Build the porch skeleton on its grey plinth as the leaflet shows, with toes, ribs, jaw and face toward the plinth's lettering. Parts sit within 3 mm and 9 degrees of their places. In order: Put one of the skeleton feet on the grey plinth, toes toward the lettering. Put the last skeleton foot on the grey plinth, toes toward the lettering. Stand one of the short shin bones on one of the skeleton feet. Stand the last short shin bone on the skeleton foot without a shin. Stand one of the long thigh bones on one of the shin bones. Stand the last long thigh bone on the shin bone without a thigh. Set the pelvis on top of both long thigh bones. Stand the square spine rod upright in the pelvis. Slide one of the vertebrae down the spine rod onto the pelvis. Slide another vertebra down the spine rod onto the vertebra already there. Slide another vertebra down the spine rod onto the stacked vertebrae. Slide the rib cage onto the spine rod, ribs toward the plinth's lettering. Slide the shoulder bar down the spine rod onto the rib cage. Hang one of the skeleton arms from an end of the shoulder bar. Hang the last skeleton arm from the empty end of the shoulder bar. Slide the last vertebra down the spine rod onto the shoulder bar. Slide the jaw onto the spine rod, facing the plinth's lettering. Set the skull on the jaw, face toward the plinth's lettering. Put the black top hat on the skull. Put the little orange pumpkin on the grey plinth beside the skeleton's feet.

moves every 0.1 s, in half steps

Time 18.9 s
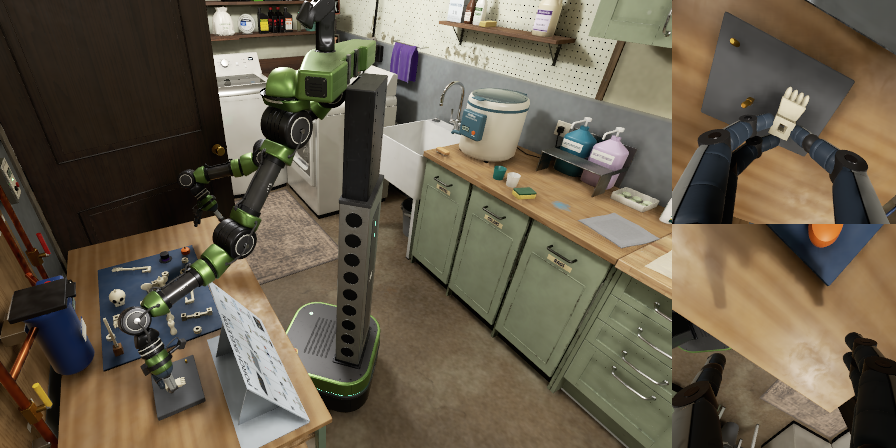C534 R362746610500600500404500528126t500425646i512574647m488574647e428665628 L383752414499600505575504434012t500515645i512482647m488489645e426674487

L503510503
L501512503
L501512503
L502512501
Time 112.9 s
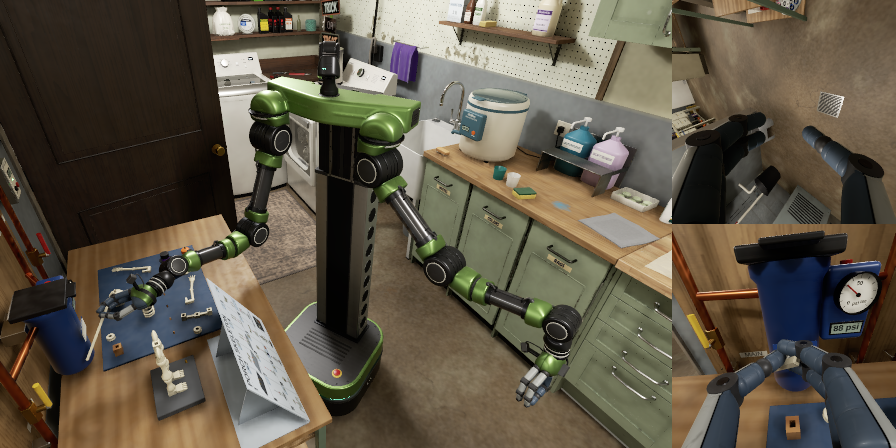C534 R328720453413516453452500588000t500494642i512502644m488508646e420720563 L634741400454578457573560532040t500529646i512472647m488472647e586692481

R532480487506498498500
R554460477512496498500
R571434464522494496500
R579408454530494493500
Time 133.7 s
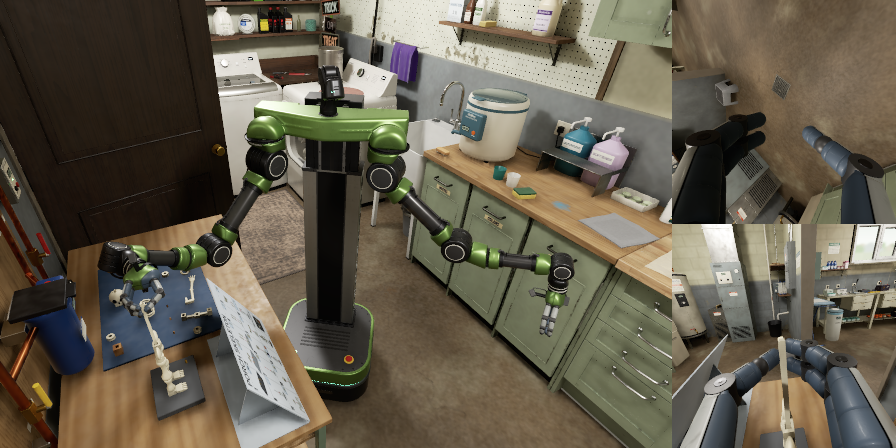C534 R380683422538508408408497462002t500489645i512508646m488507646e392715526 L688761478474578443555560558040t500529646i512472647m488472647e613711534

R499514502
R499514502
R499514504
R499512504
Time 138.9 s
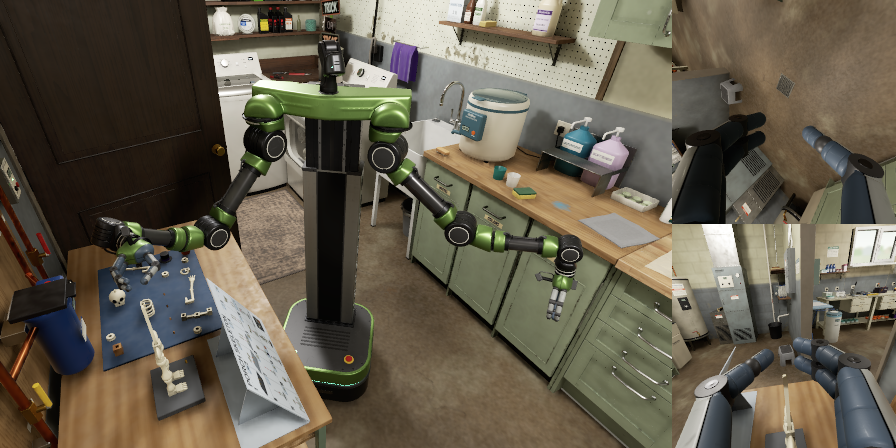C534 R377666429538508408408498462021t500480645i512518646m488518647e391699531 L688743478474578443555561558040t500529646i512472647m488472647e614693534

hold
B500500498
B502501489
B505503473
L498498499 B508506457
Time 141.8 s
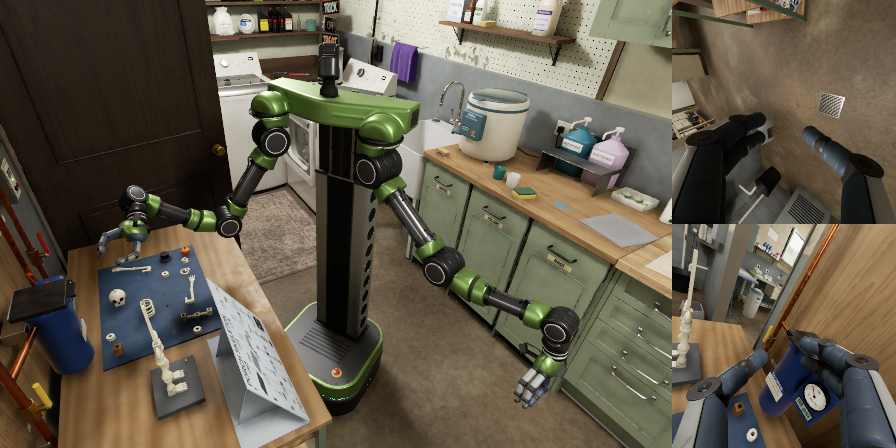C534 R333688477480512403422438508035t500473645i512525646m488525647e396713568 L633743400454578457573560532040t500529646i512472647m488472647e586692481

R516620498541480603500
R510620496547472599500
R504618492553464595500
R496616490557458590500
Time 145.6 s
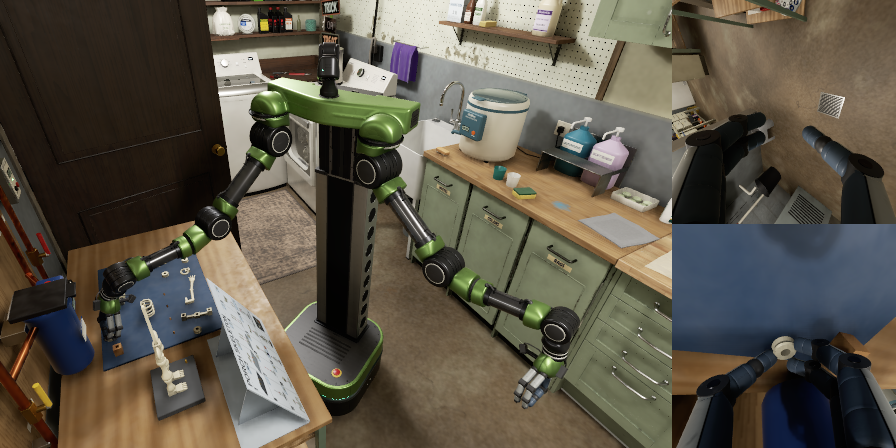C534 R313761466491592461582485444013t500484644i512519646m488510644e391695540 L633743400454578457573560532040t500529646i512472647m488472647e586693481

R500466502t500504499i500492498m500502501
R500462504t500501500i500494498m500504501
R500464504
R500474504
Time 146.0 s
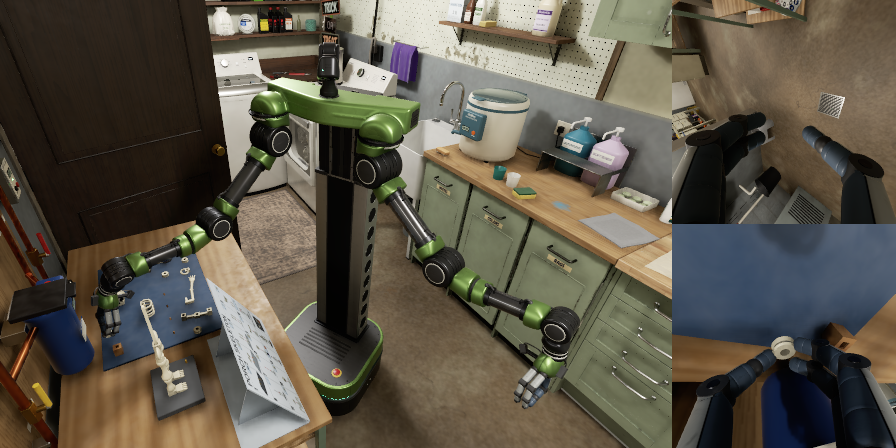C534 R313755466491591461582485444016t500483645i512518646m488513645e392696541 L633743400454578457573561532040t500529646i512472647m488472647e586693481

Rm500501501
hold
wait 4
R498498502
hold
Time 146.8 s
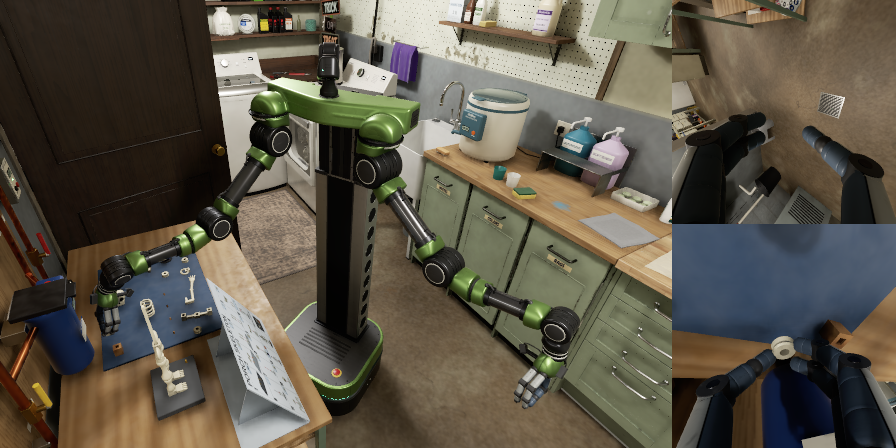C534 R313754466491592461582485444016t500483645i512518646m488513646e392696541 L633743400454578457573560532040t500529646i512472647m488472647e586693481

hold
hold
R504492504496500504500
R514480506490498508500
R536452507482494517500
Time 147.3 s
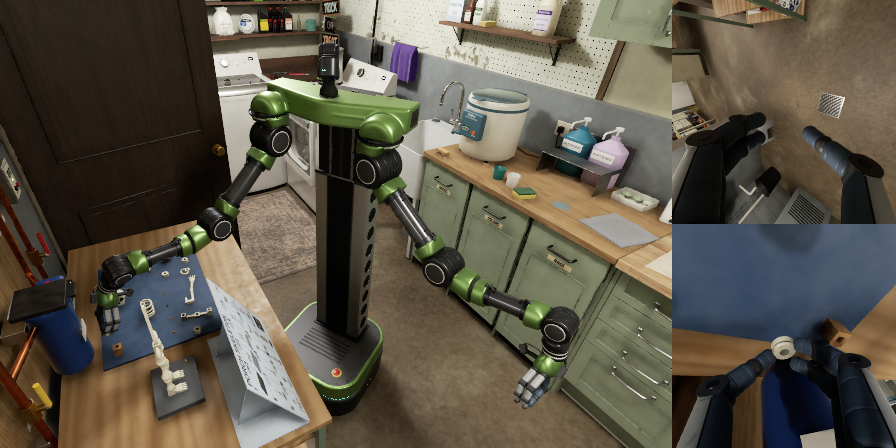C534 R313753466489591459582485445016t500483645i512518646m488513646e393698542 L633743400454578457573560532040t500529646i512472647m488472647e586693481

R560422508477490521500
R582392504475484523500t500503499
R596374499475478523500t500504499i500493498m500498499
R602364491477474521500t500506498
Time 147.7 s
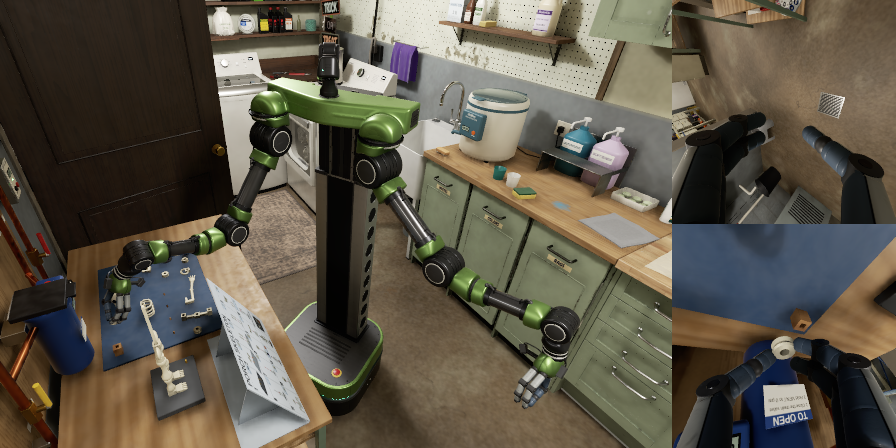C534 R325737466482583446588489453016t500483645i512518646m488513646e405711551 L633743400454578457573561532040t500529646i512472647m488472647e586693481

R604362485480472517500t500507498i500492498m500497499
R603360477484470514500i500491497m500497499
R603362471486468512500t500508497i500490497m500497499
R603364461490466510500
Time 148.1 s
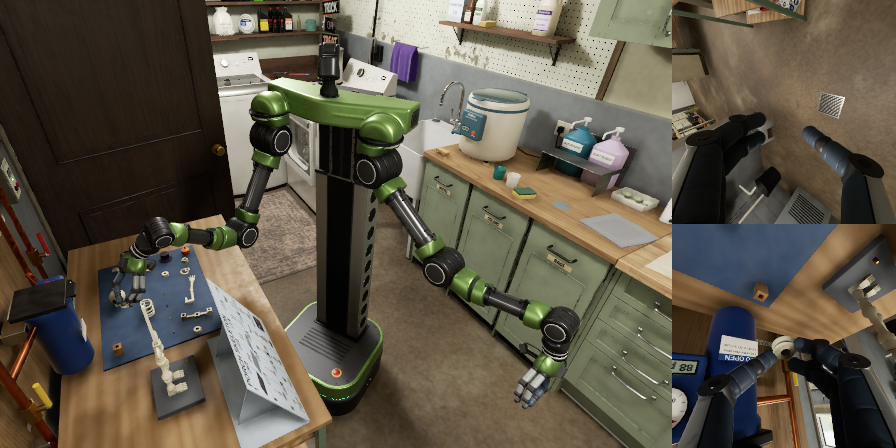C534 R342714462484575436595494469013t500484645i512518646m488510644e412714553 L633743400454578457573560532040t500529646i512472647m488472647e586693481

R601364453492464510500i500488496m500498499
R598368441496464508500t500507498
R596370431500462508500
R592376419506460504500t500505499i500489497m500501501
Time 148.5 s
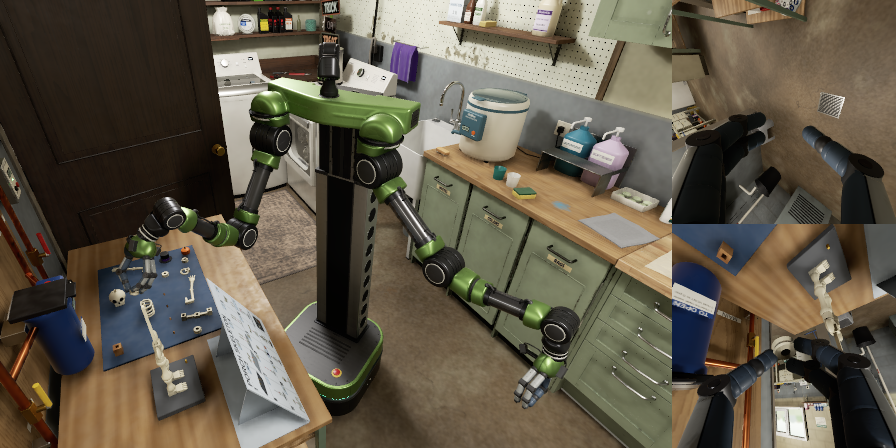C534 R359693453493573432599499489012t500484644i512518646m488509644e412710544 L633743400454578457573560532040t500529646i512472647m488472647e586693481

R589382407514458502500t500502500i500492498m500503502
R583390394522456497500t500501500i500493498m500504502
R579398386532456495500t500503499
R565418384542460489500
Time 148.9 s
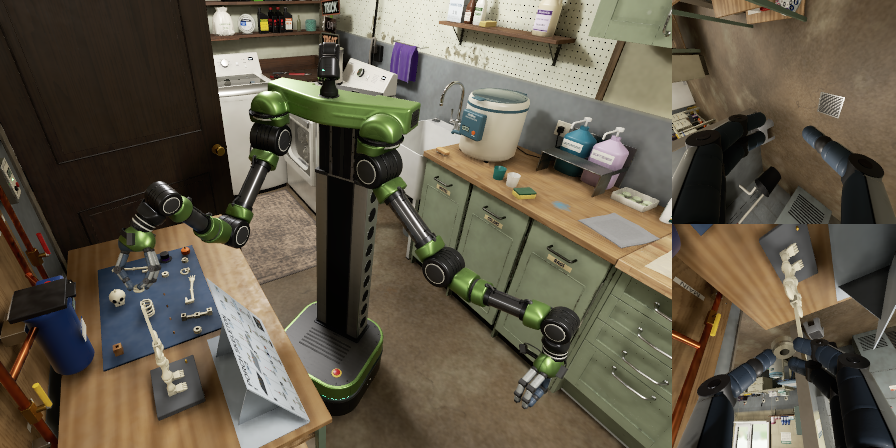C534 R373675435509580441599498513015t500482645i512518647m488512645e410692525 L633743400454578457573560532040t500529646i512472647m488472647e586693481

R551442395548464487500t500505498m500500499
R534472425542476487500t500506498i500492497m500498499
R519494455530486489500t500507498i500491497
R506504484516494494500t500508497i500490496m500497499
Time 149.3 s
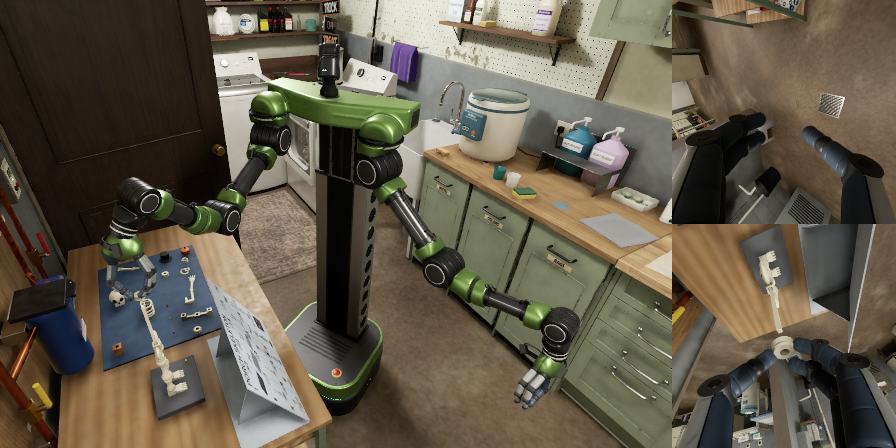C534 R381668421523591465595486527014t500483645i512518646m488511645e409668510 L633743400454578457573560532040t500529646i512472647m488472647e586693481

R500504496i500489496m500497499
R498502502502500498500t500505498i500491497m500500501
Rt500501500i500493498m500503501
hold
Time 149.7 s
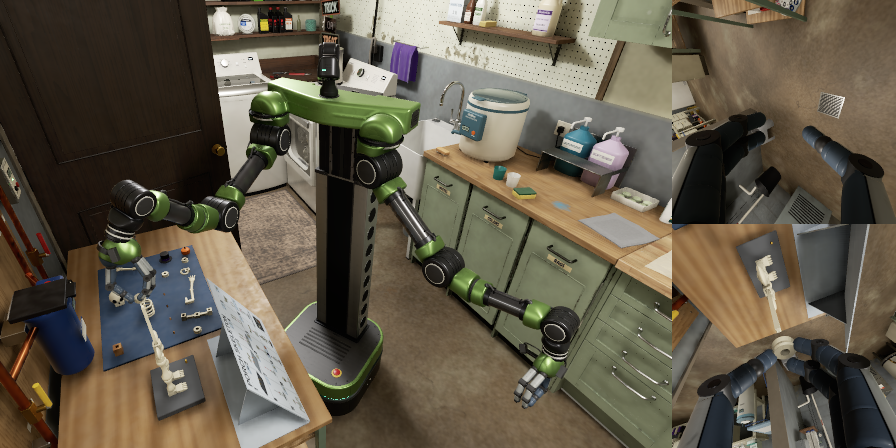C534 R381669420525591468595483527014t500483645i512518646m488510645e408665509 L633743400454578457573560532040t500529646i512472647m488472647e586693481

hold
R500500504t500503499i500494498
R498506504
R498510504
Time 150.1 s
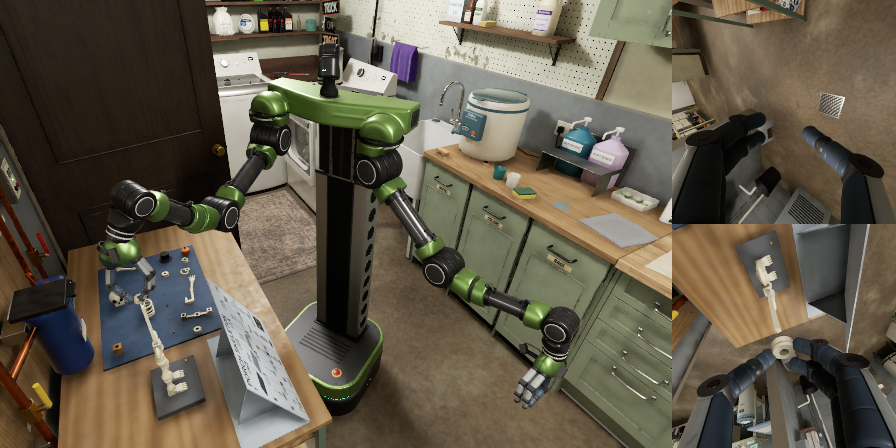C534 R381670420525591468595483527016t500482646i512517646m488512645e408666509 L633743400454578457573560532040t500529646i512472647m488472647e586693481

R498512504
R498512504
R498512504502500500500
R498514504
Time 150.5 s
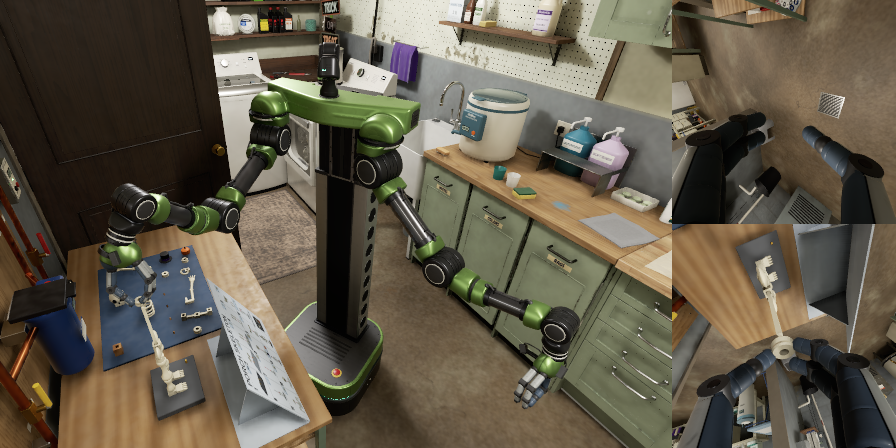C534 R381672420525591468595483527016t500482645i512517646m488512645e409667509 L633743400454578457573560532040t500529646i512472647m488472647e586693481

R498514504
R498512504
R498508504
R500506504
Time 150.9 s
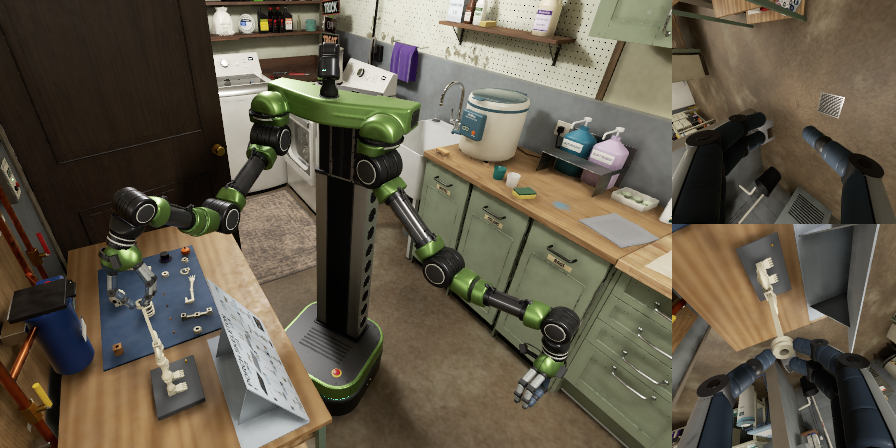C534 R380674420525592469595483527016t500482645i512517646m488512645e409668510 L633743400454578457573560532040t500529646i512472647m488472647e586693481

R500506504
R500508504
R500510504
R498510504
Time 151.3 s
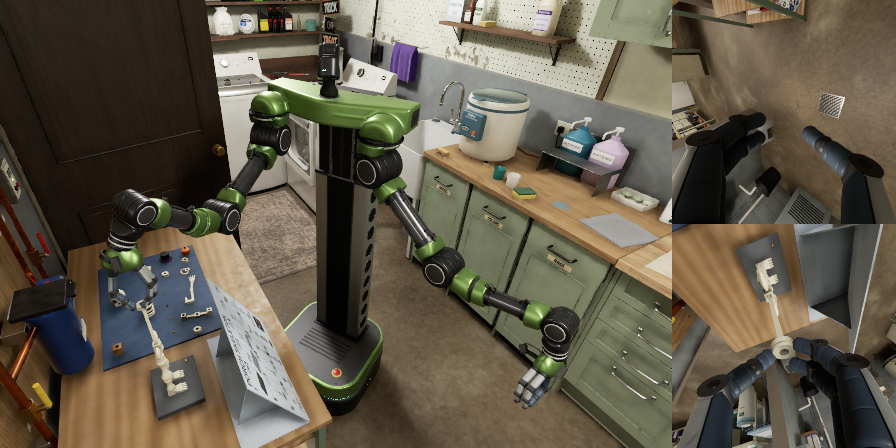C534 R380676420525592469595483527016t500482645i512517646m488512645e409669510 L633743400454578457573560532040t500529646i512472647m488472647e586693481

R498508502
hold
R500502504
R500500504
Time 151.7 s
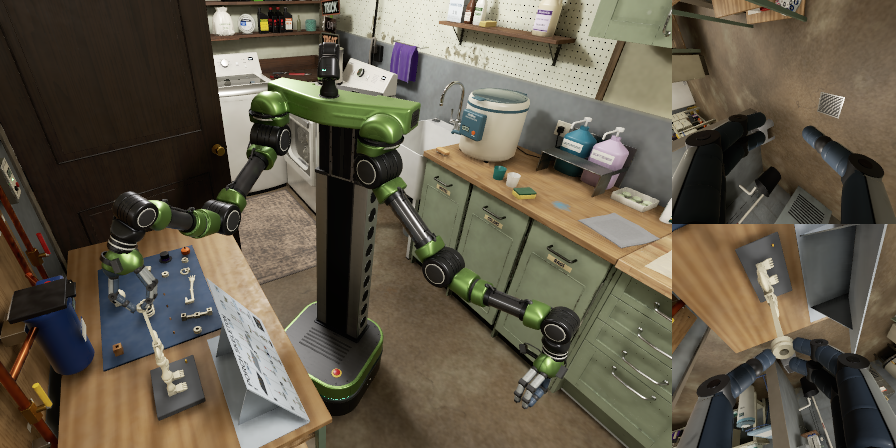C534 R380677420525592469595483527016t500482645i512517646m488512645e409670510 L633743400454578457573560532040t500529646i512472647m488472647e586693481

hold
hold
R500504504
R500508504498500502500
R500516504
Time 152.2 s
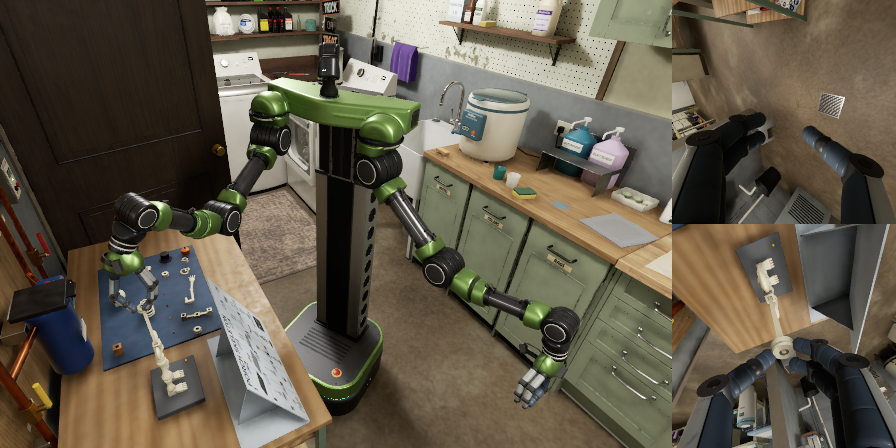C534 R380678420525592469595484527016t500482645i512517646m488512645e409670511 L633743400454578457573560532040t500529646i512472647m488472647e586693481

R500522504
R500530504498500500500
R500540504
R500550504
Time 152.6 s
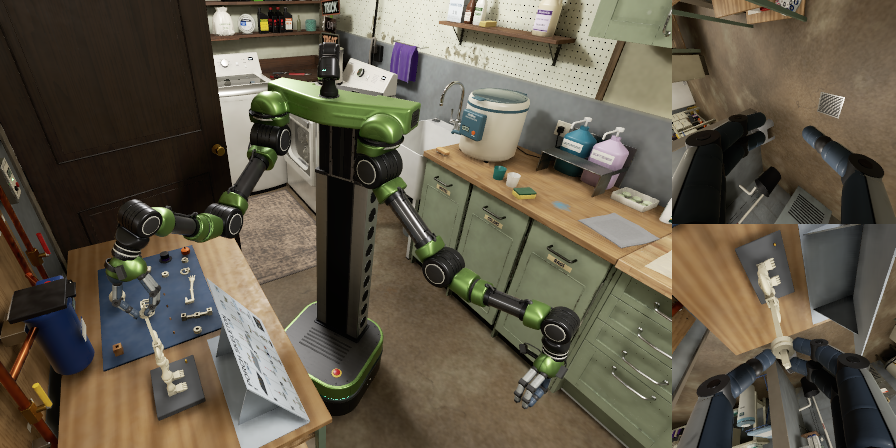C534 R381684420525591468595484527016t500482645i512517646m488512645e410674512 L633743400454578457573560532040t500529646i512472647m488472647e586693481

R500558504
R500562502
R500564504
R500564504
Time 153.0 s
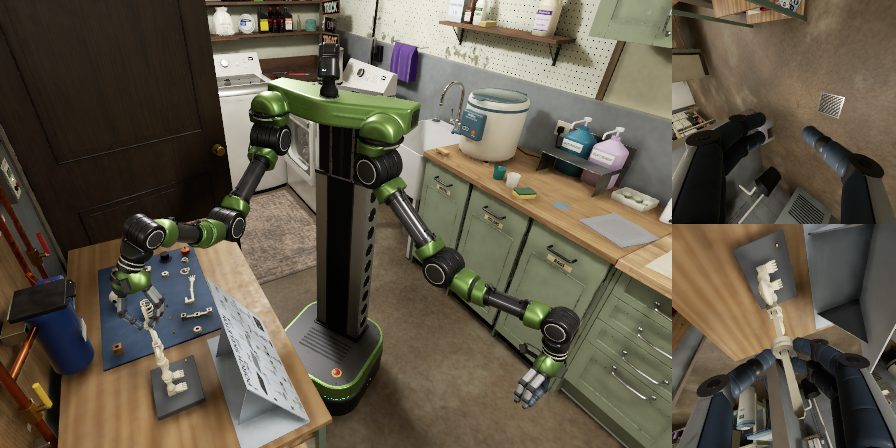C534 R381694420525591468595484527016t500482645i512517646m488512645e411679515 L633743400454578457573560532040t500529646i512472647m488472647e586693481

R500564504
R500564504
R498562502
R498554504
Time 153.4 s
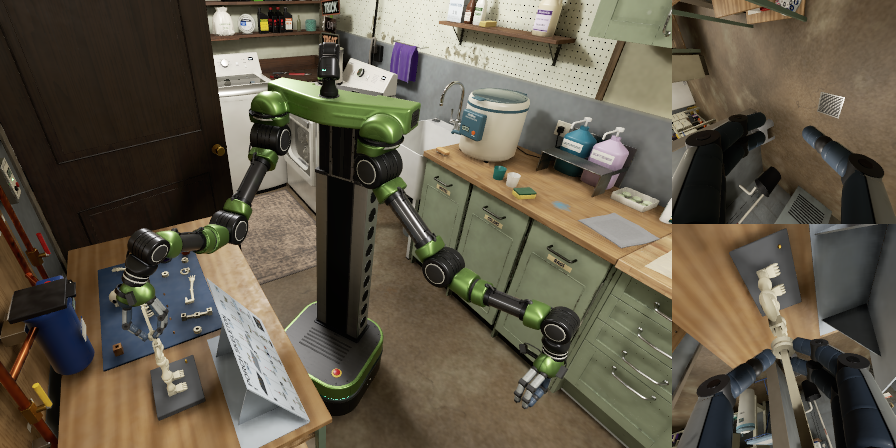C534 R381705420525591468595484527016t500482645i512517646m488512645e412684517 L633743400454578457573560532040t500529646i512472647m488472647e586693481

R498542504
R500530504
R500522504
hold
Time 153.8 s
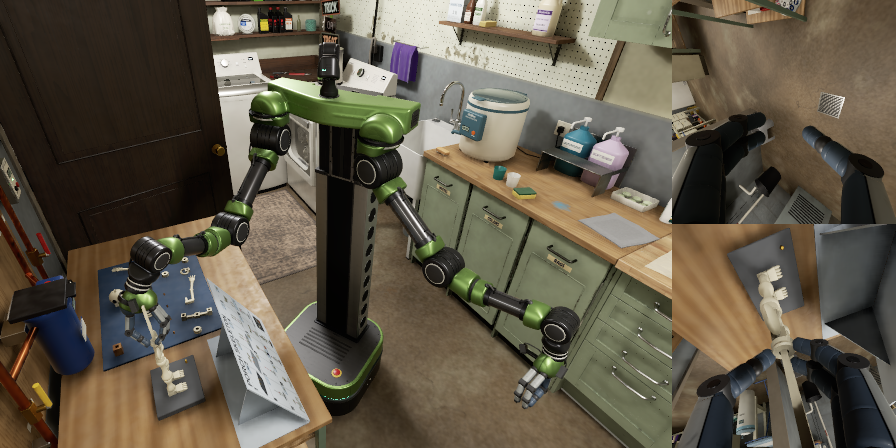C534 R381710420525591468595484527016t500482645i512517646m488512645e412687519 L633743400454578457573560532040t500529646i512472647m488472647e586693481

R500504502
Rt500504499
Rt500505498m500499500
Rt500506498i500493498m500498500
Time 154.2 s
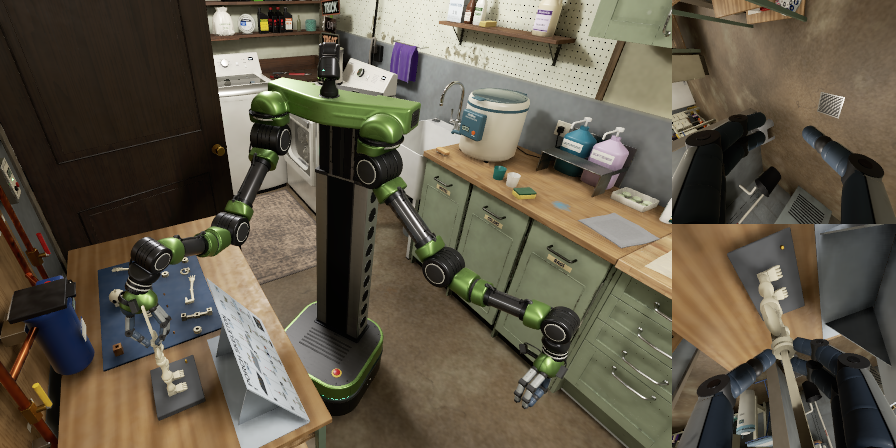C534 R381710420524591468595484527015t500483645i512518646m488512645e413687519 L633743400454578457573561532040t500529646i512472647m488472647e586693481

Rt500507497i500492497m500497499
Rt500503499i500495499m500499500
Rt500499500i500499500m500501500
Rt500497500i500501500m500503500
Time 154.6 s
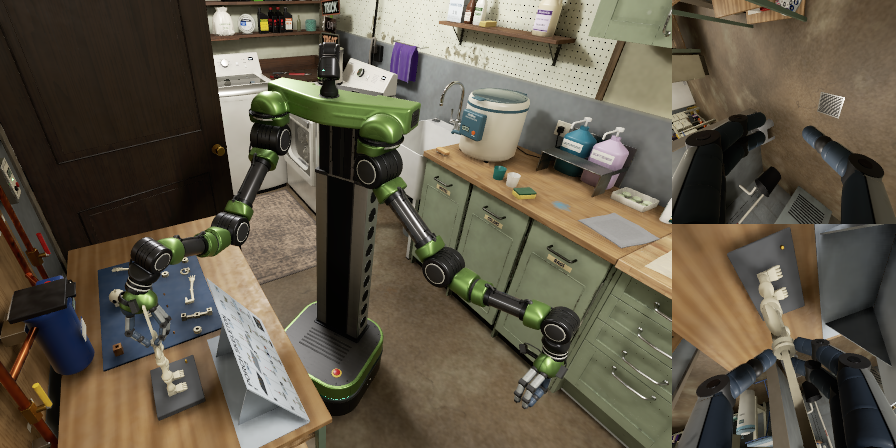C534 R381710420524591468595484527015t500483645i512519647m488511645e413687519 L633743400454578457573561532040t500529646i512472647m488472647e586693481

Rt500496501i500503500m500505501
Rt500496501i500504500m500506501
Rt500492501i500508500m500511501
Rt500493500i500506500m500511501
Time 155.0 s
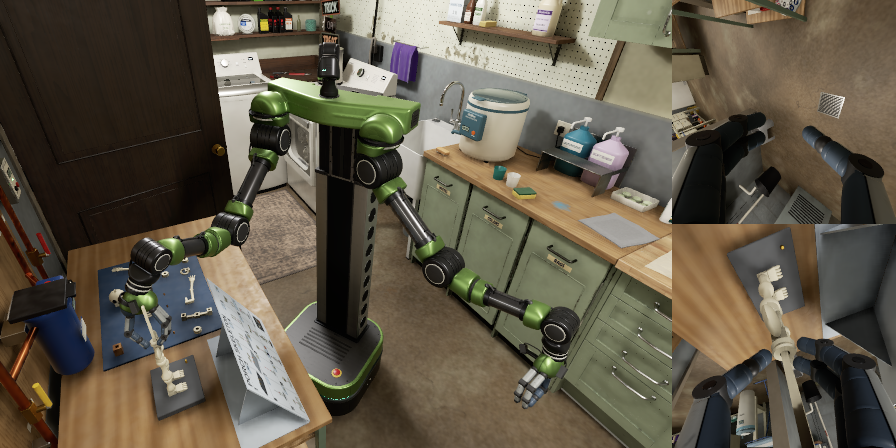C534 R381711420525591468595484527028t500476646i512524647m488519646e413687519 L633743400454578457573560532040t500529646i512472647m488472647e586693481

hold
Rm500505500
Rm500503500
R498494508
R498486516
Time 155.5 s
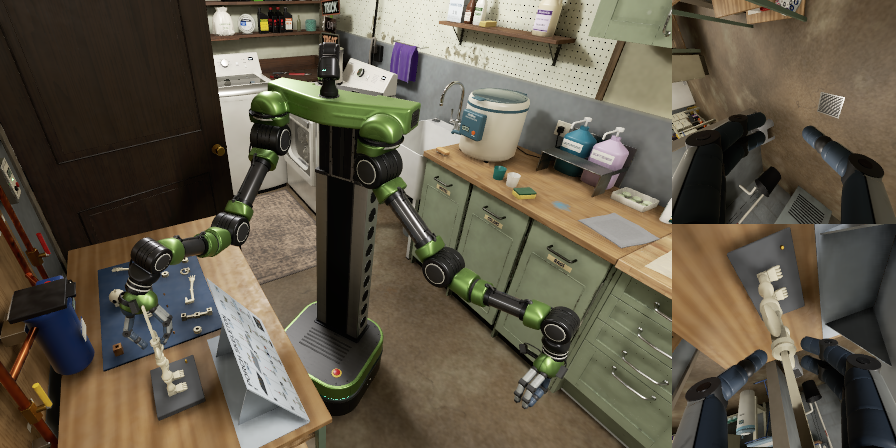C534 R381710420525591468595484527036t500473645i512526647m488526646e413687519 L633743400454578457573560532040t500529646i512472647m488472647e586693481

R495476538500502500500t500501500i500499500m500499500
R488464568500506500500m500499500
R477470601500510500500
R464484625500518500500
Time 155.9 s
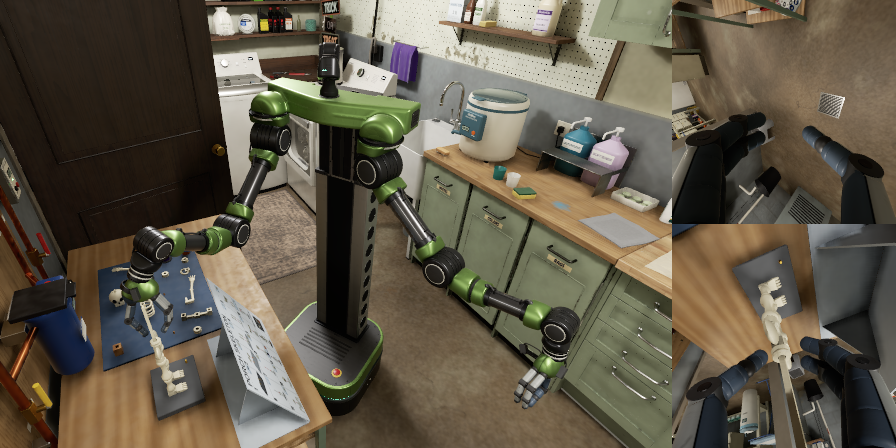C534 R379706429523591467596485525035t500474645i512526647m488525646e412692523 L633743400454578457573561532040t500529646i512472647m488472647e586693481

R452506643500522500500
R444520652500526500500
R442532654502528498500
R440538654502528498500
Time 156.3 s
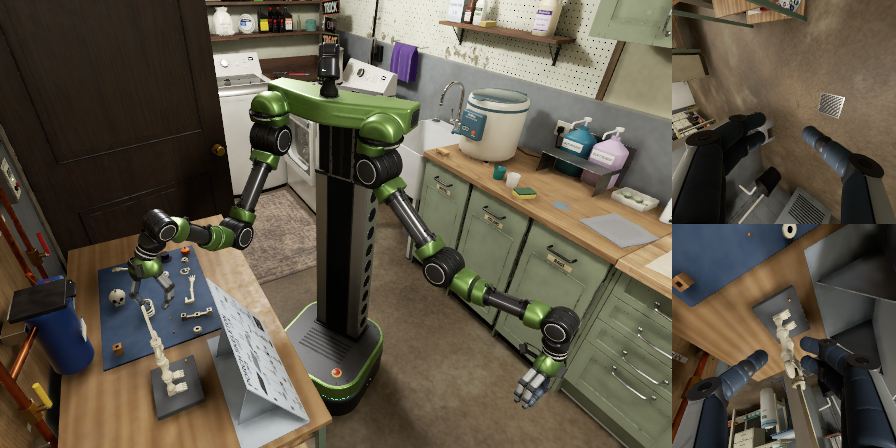C534 R370708453518591463598485511035t500474645i512526647m488525646e411705537 L633743400454578457573561532040t500529646i512472647m488472647e586693481

R440542654502530498500
R440544656502530500500
R442546654502530500500
R442548654502528500500
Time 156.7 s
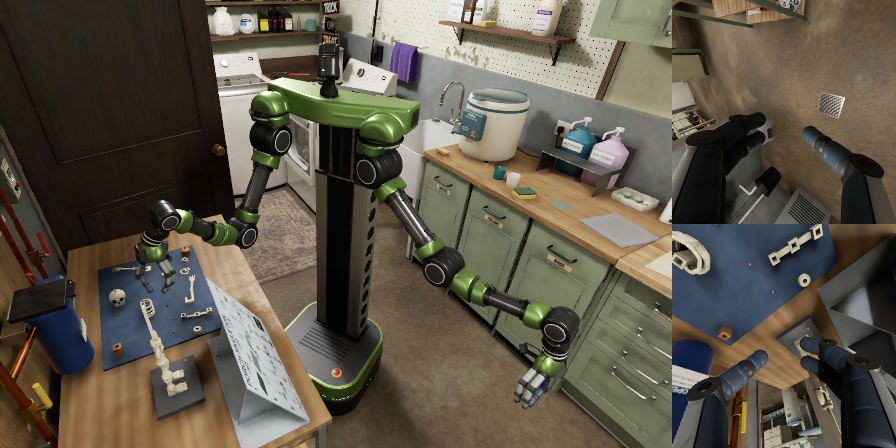C534 R360715478512591461599484494035t500474645i512526647m488525646e412714553 L633743400454578457573561532040t500529646i512472647m488472647e586693481

R442552652500528500500
R442554650500528500500
R442556648500528500500
R442558648502528500500
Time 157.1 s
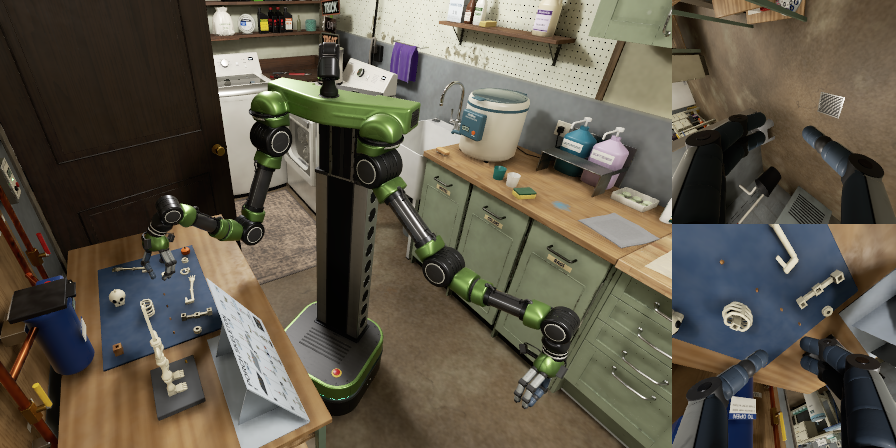C534 R351724502506591459596484479035t500474645i512526647m488525646e415721568 L633743400454578457573561532040t500529646i512472647m488472647e586693481

R444562648502528500500
R444564646502528500500
R446566644502528500500
R444566644500528500500
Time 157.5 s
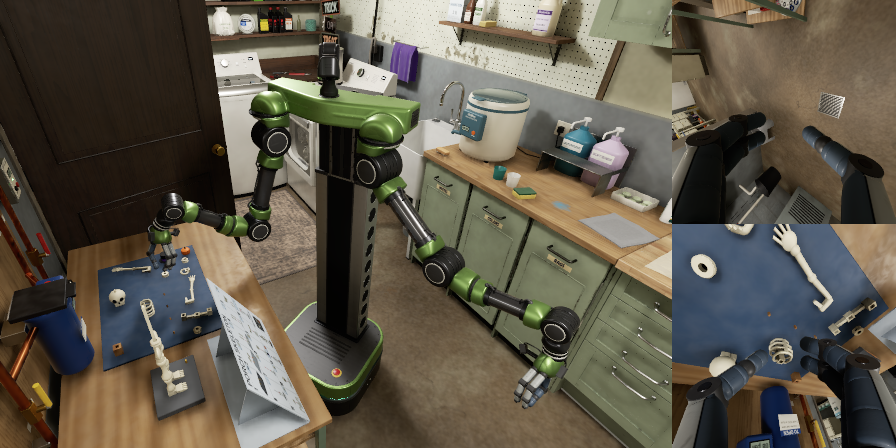C534 R341734526500591459592484464035t500474645i512526647m488525646e421725580 L633743400454578457573561532040t500529646i512472647m488472647e586693481

R448572636500528502500
R451576621500526502500
R461574595502520502500
R470564563502514500500
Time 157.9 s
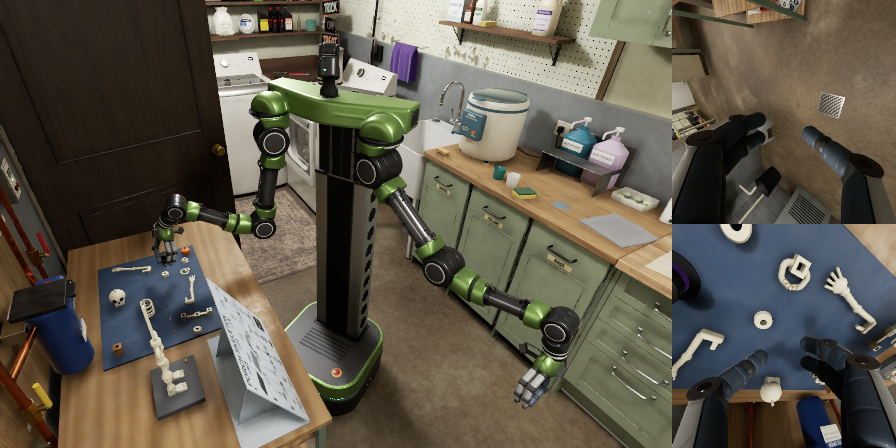C534 R333746546494591459585484451035t500474645i512526647m488525646e426726586 L633743400454578457573561532040t500529646i512472647m488472647e586692481

R481546535502508500500
R490526516
hold
hold
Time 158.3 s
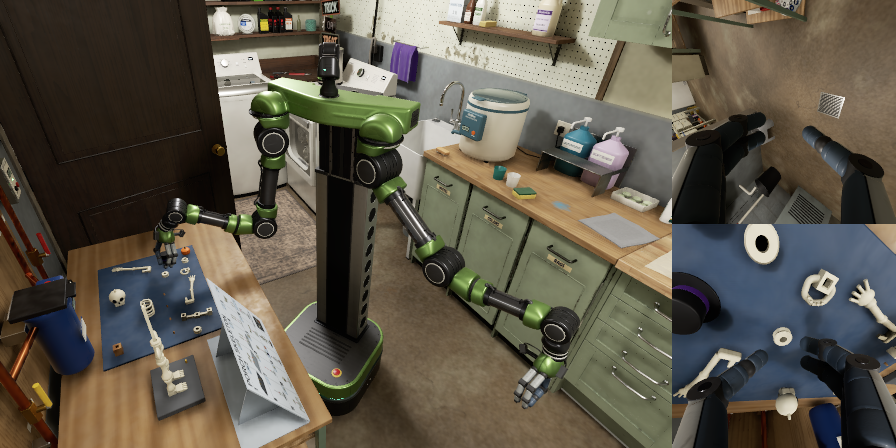C534 R330752550493591460584484448035t500474645i512526647m488525646e427727587 L633743400454578457573560532040t500529646i512472647m488472647e586692481

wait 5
R498500502
hold
hold
R500506500
R498512496
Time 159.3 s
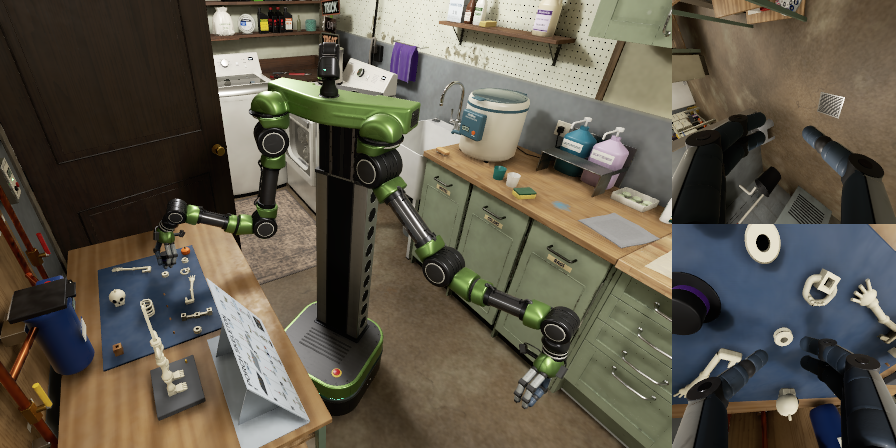C534 R330753550492592461584484448035t500474645i512526647m488525646e427727587 L633743400454578457573560532040t500529646i512472647m488472647e586692481

R498522492
R496530488498502502500
R496536486
R496538486t500504500i500496500m500497500
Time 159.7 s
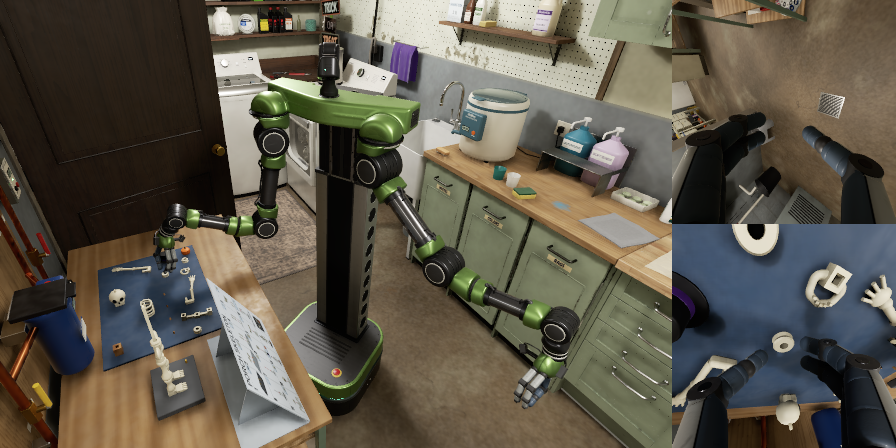C534 R330758548491591460583485447035t500474645i512526647m488525646e428727587 L633743400454578457573560532040t500529646i512472647m488472647e586692481

R496530488t500511500i500488500m500489500
R498524492500500500500t500511500i500488500m500489500
Rt500502500i500498500m500498500
Rt500504498i500497498m500497499
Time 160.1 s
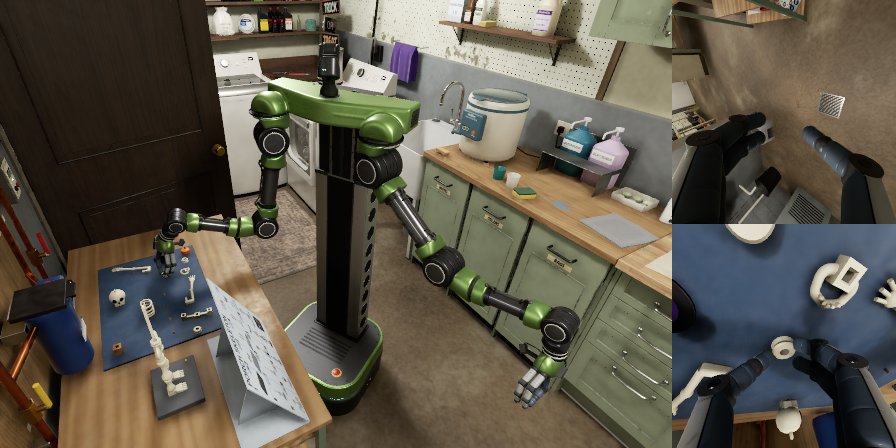C534 R329761547491591460583485447019t500482645i512519647m488517646e428727587 L633743400454578457573561532040t500529646i512472647m488472647e586692481

Rt500508497i500493497m500496498
Rt500509497i500491497m500493498
hold
Rt500508497i500491497
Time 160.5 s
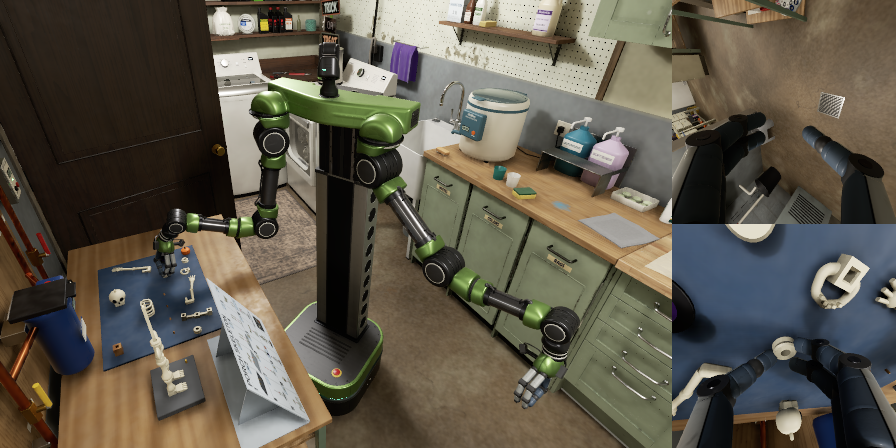C534 R329761546491591460583485447014t500484644i512518646m488512645e428727587 L633743400454578457573560532040t500529646i512472647m488472647e586692481

R502496500i500490497m500498499
R500488500
R500474502t500506499i500491498m500501500
R498462502t500502500i500493498m500503501
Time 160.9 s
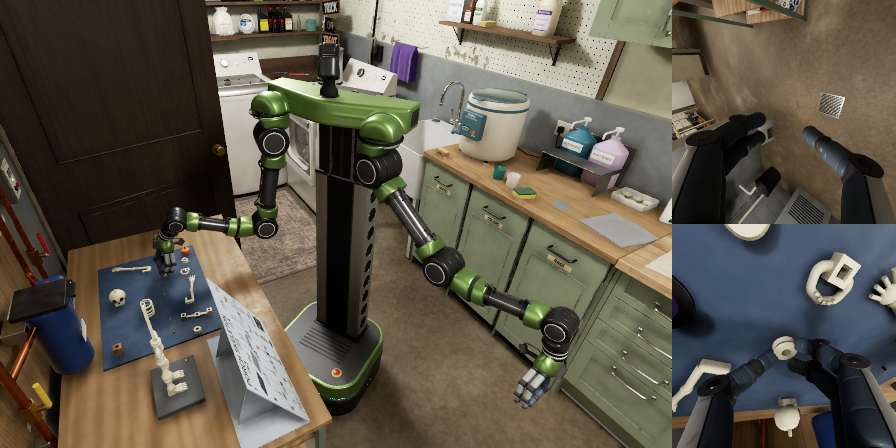C534 R329759546491591460583485447013t500485644i512519647m488511644e428727587 L633743400454578457573560532040t500529646i512472647m488472647e586693481

R500462504t500501500i500494498m500504501
R500470502m500503501
R500482502
hold
